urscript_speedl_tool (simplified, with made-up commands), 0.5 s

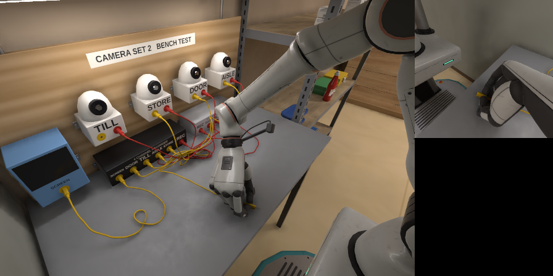R 128 540 335, 39 90 -19, -45 1 -89, 0, tips 24 53 154, 26 78 156, 9 63 90, -14 59 80, -31 59 72. Base. Camera 1344, 0 63 78, 100 0 0

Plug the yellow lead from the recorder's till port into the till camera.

speedl(in_tool([0.001, 0.040, -0.109, 0.41, 0.18, 0.34]), a=5)
rq_move(255)
set_thumb([-0.003, -0.015, 0.009])
set_index([-0.004, 0.015, 0.010])
set_middle([0.000, 0.004, -0.005])
set_ring([0.001, 0.004, -0.004])
set_little([-0.002, 0.003, -0.001])
set_base([0.000, 0.000, 0.000])
